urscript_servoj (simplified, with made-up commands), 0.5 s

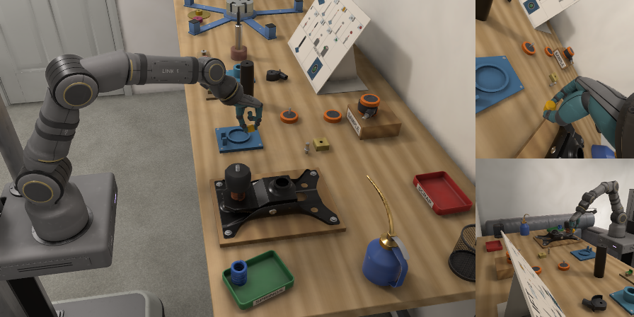R joints 6 20 27 90 -27 37 17, 568 135 126, 3 -11 -99, 97 24 0, 6, tips 13 26 104, 13 53 105, 6 37 53. Torso joints 456. Base. Camera 392 -816 817, 11 76 -64, 99 -15 -1
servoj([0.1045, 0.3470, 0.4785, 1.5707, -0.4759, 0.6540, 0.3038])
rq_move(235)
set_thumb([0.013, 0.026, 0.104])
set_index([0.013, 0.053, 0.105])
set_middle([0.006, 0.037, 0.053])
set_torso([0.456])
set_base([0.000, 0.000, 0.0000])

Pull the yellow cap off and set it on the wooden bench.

servoj([0.3121, 0.4721, 0.6106, 1.6597, -0.1723, 0.4182, 0.2059])
rq_move(255)
set_thumb([0.013, 0.037, 0.101])
set_index([0.015, 0.042, 0.102])
set_middle([0.006, 0.037, 0.052])
set_base([0.000, 0.000, -0.0001])
